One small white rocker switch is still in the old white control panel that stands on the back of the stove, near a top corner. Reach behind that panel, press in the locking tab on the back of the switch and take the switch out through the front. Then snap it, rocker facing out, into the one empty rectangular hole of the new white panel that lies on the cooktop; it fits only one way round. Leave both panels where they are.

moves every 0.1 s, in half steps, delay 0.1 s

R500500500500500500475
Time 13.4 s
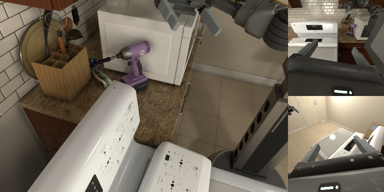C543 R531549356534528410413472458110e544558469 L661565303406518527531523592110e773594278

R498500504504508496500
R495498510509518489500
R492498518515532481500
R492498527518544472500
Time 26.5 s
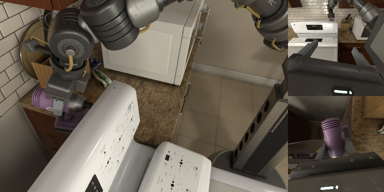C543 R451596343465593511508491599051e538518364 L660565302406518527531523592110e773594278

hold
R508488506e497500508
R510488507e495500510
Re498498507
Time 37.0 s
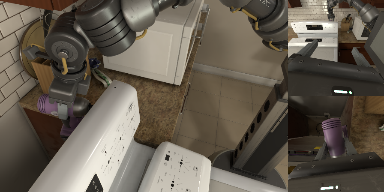C543 R453599342473596510505490599051e535521366 L660565303406519527531523592110e773594278

R490474498500504511500
R480474511494508511500
R474478525488510511500
R477486537487512509500
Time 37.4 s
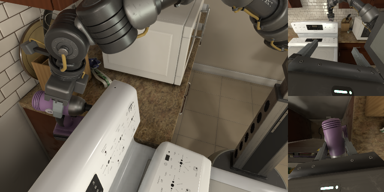C543 R450597342467594508508494599051e534522366 L661565302406518527531523592110e773594278

R490490548491516505500
R504488554496520501500
R517486550500520500500
R523484539501514501500
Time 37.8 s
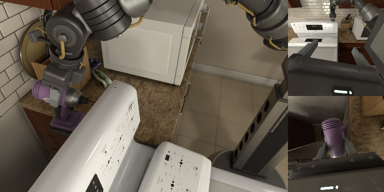C543 R447597351466594506520501598051e532520375 L660565303406518528531523592110e773594278

R525484524
R522486509
R518486499
R516486496
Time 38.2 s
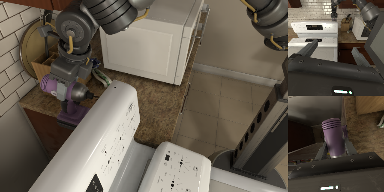C543 R451597356466594508524501597051e533517379 L661565303406518527531523592110e773594278

R513486496
hold
R510486499
hold
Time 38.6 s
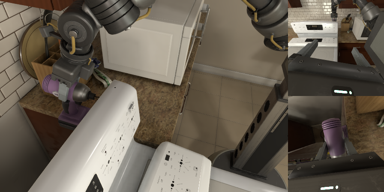C543 R452597355466594508524501597051e533516380 L661565303406518527531523592110e773594278

hold
hold
hold
R507488502500502503500
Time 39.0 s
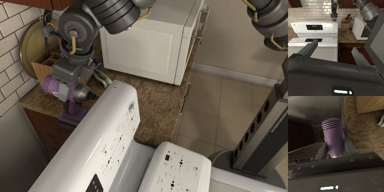C543 R452597355466594508524501597051e534515379 L661565303406518527531523592110e773594278

R501488504497504503500
R491488511491510505500
R487486518483518508500
R492486518477524510500
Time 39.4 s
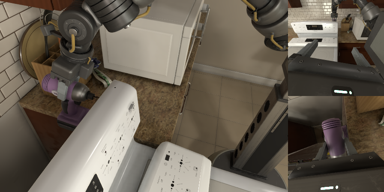C543 R450597356464593505528505596051e533516381 L661565302406518527531523592110e773594278

R504484519477530510500
R508482517478532512500
R512482522481536512500
R516484526484538509500
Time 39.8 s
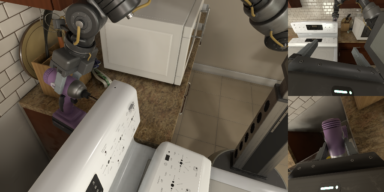C543 R449596359458591498545522586051e531515392 L660565303406518528531523592110e773594278

R520488539490540507500
R522490550494540505500
R525490556497542506500
R528488556497542503500e508486514
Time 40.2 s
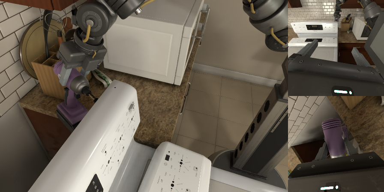C543 R452596367455589504565530570051e532514399 L661565303406518528531523592110e773594278

R528488553499542501500e507488505
R526488549500542503500e504492502
R528490545500542503500e503496500
R527490541499542501500e500498500
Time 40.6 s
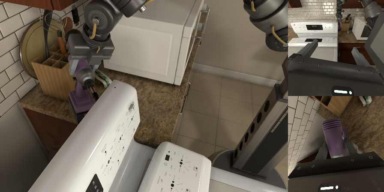C543 R456596377458589517582530548051e533512401 L661565303406518527531523592110e773594278

R528492539497542500500e501498501
R528492539497542500500e500500503
R531494539497542500500e500500506
R531492539497542500500e498500507
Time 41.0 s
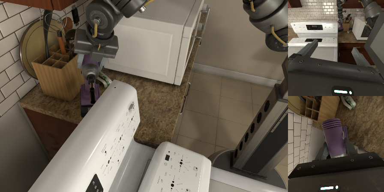C543 R460597385465590526593529522051e532513402 L661565303406518527531523592110e773594278

R531492537497542500500e498500507
R530492535496542498500e498502507
R530494532496542498500e498504507
R527494532496542498500e500502503
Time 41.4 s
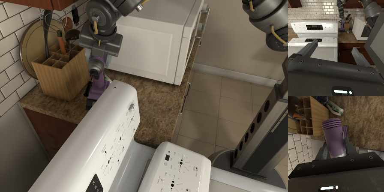C543 R466597392476592532596527494051e532514403 L661565303406518527531523592110e773594278

R526492531497542500500e505494493
R529492531497542500500e506492495
R530492529500542503500e507490496
R531492531500542503500e507490499
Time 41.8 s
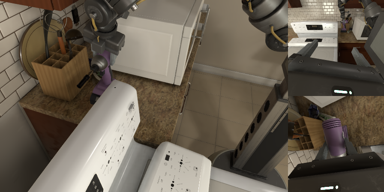C543 R470598398487593534591525467051e531514404 L661565303406518527531523592110e773594278

R533492535501542504500e507490505
R538492538501542504500e511486512
R549492544501542504500e515482525
R560492550500542503500e520478539
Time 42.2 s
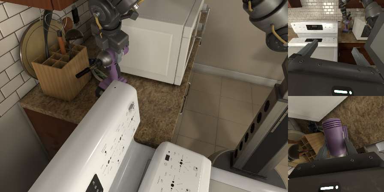C543 R476599405495593537577527443051e532513406 L661565303406518527531523592110e773594278

R570494563499540501500e526474555
R575498578494536497500e531476575
R566506580492528494500e527488582
R547520571490516493500e517504574
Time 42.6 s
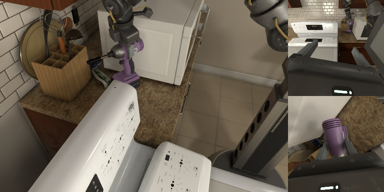C543 R488601418505594534560524424051e537509417 L661565302406518528531523592110e773594278

R524526549492504494500e507514548
R510526526e499514528
R504516507e495510510
R504506499e496506501
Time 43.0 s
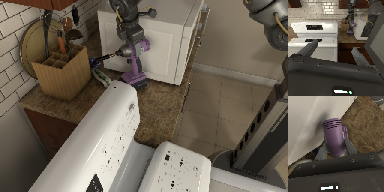C543 R493607427510595529558518420051e539512429 L661565303406518527531523592110e773594278

R506508500500500500535e497504497
hold
hold
R501498499
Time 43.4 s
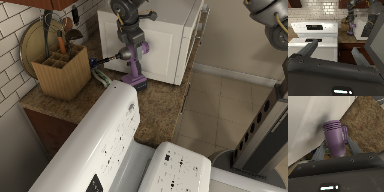C543 R493609427509595529557519420074e538513429 L661565303406518527531523592110e773594278

hold
hold
R500496497
R500484494
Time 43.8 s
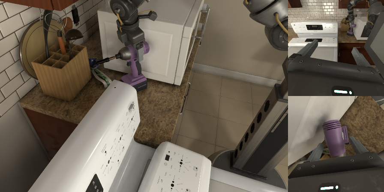C543 R493609427510595529558518420086e538513429 L661565303406518527531523592110e773594278

R500478494
hold
hold
hold
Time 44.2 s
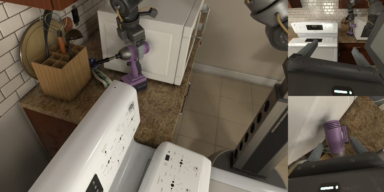C543 R493606426509595529558519420086e539511428 L661565303406518527531523592110e773594278

hold
hold
R493470487500502500500
R485438475500500500500
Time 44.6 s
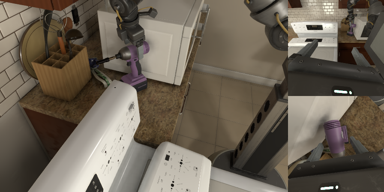C543 R493606426510595529558518420086e539511428 L661565303406518527531523592110e773594278

R486408467499480501500
R490406463499458501500
R484428463499438501500
R476466462499430501500
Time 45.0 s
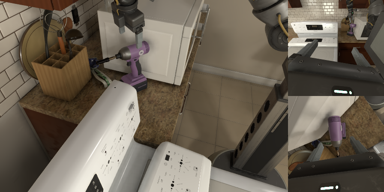C543 R490590420504596529570518431086e543504421 L661565303406518527531523592110e773594278

R466498463497424500500e503498503
R462512462499424499460e495506507
R463520463499426499460e494506505
R467520462500424500460
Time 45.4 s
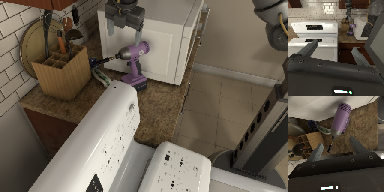C543 R484589413490596527595517472085e545501420 L661565303406518527531523592110e773594278

R476520462501424499460
R479518462503424500465
R483520464503426500500
R484520465501424501500
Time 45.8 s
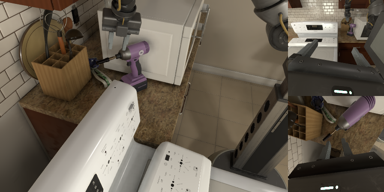C543 R479593405479596520596517522029e545501420 L661565303406518527531523592110e773594278

R488520467503424500500e500510527
R493518469504424502500e497516535
R497518470506424503500
R500518473505426506500
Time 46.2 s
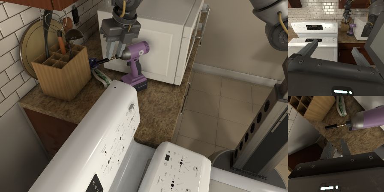C543 R477596399471595509573516566029e544503424 L661565303406518527531523592110e773594278

R504520475505426506500
R508520476505424506500
R512518475507426507500
R518516475508426509500
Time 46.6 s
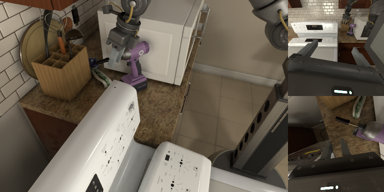C543 R478600394465594497532515594029e545505430 L661565303406518527531523592110e773594278

R524516473508426509500
R529516470510424510500
R534516466508426512500
R537516460509426513500e507500513
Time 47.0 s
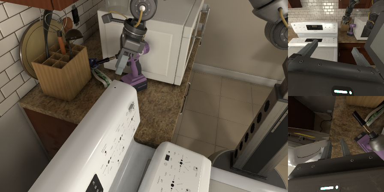C543 R482604389464592485483509598029e547505434 L661565303406518527531523592110e773594278

R543514455508426514500e504498507
R547514451509426516500e504498504
R554510447509426519500e503502509
R560508447508428520500e503504509
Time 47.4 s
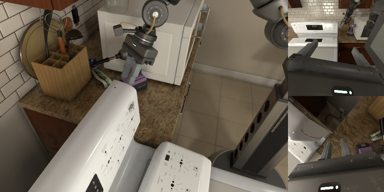C543 R491606380465590473438500578029e548505436 L661565303406518527531523592110e773594278

R566502450506428521500e506502516
R571500456505430526500
R575492460503430530500
R572480463502434534500
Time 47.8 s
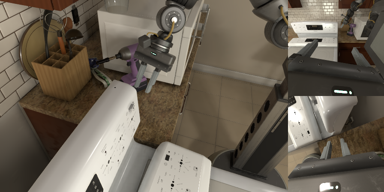C543 R503607370467586460410484541029e549506439 L661565303406518527531523592110e773594278

R557460447499438540500e522494521
R537440425494442546500e514490503
R507428398495450554500
R482426383495458559500
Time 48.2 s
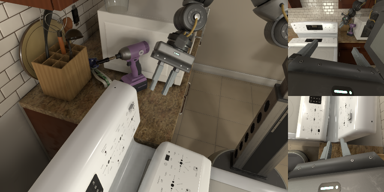C543 R513598359463575445409458504029e552505443 L661565303406518527531523592110e773594278

R462440377495468565500
R452458378493476569500
R449484386494486573500e407564417
R453502402493498572500e400590413
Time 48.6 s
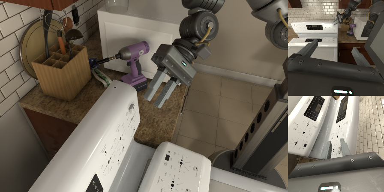C543 R506588336447554434437424489029e544508433 L661565303406518527531523592110e773594278

R465516439495510559500
R477520472496520545500
R485520495497524535500
R491520503497522530500e498486371
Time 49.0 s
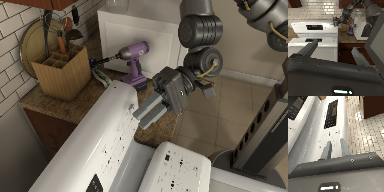C543 R500591325427529438468406494029e528522417 L661565303406518527531523592110e773594278

R500520508498518521500e533446336
R502516517497516514500e559436322
R502508528497518511500e545462363 L500500500
R503506530495518510500e510506431
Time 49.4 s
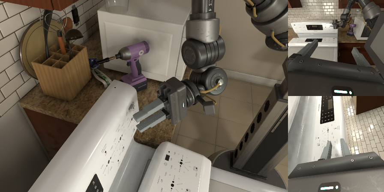C543 R499594327417518447480402498029e532514390 L661565303406518527531523592110e773594278

R502510531497516508500e476536495
R501514537497516508500e468542510
R507510543497518508500e467544520
R514508544497518506500
